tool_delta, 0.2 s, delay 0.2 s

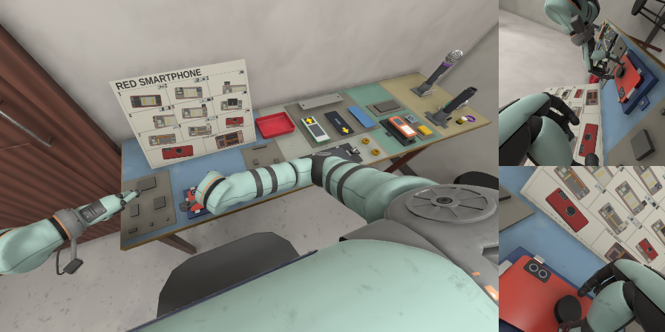R -102 538 244, -6 100 -3, -17 2 99, 25, tips 12 13 105, 12 63 105, 5 37 54. L -311 471 178, 5 85 53, -76 38 -53, 27, tips 13 -12 90, 13 -67 91, 5 -37 62. Base. Head -20 54. Camera 584, 2 85 53, 100 -2 0

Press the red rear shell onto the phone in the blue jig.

R446514458500500492523t501485500i500517501m500499508 L500500500500500500499t501500500i500500500m500500499 B500500500
